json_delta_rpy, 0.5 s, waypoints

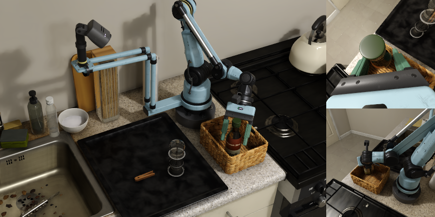R 278 -15 111, 47 -48 -74, -72 -70 0, 67. Camera 1357 -904 1383, -67 38 -64, 47 88 2

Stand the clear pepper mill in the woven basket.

{"arm": {"position": {"x": 0.0, "y": 0.0, "z": 50.0}, "rotation": {"roll": 0.0, "pitch": 0.1, "yaw": 0.0}}}
